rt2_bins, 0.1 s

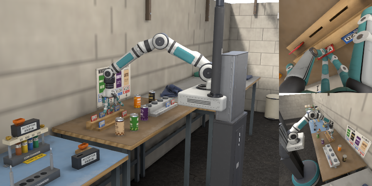R 662 246 77, 0 0 -100, 100 9 0, 3, tips 0 -10 147, 113 -37 129, 7 7 148, -6 7 150, -109 -35 133. Base. Camera -679 1888 656, 54 -81 -21, -83 -56 0

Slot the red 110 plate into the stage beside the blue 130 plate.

0 128 128 128 128 128 128 255 128 130 127 126 129 130 127 126 127 129 126 127 131 129 130 128 128 128
